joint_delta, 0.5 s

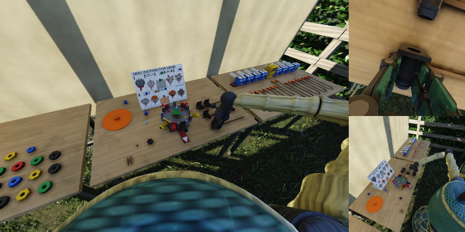R joints 100 66 63 119 85 73 35, 614 -340 842, 0 0 -100, 32 -95 0, 27. Torso joints 645. Base. Head -4 48. Camera 129 -6 1492, 67 -4 -74, -6 -100 0

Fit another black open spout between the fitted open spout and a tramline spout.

R553434560540580567448490 B500500500
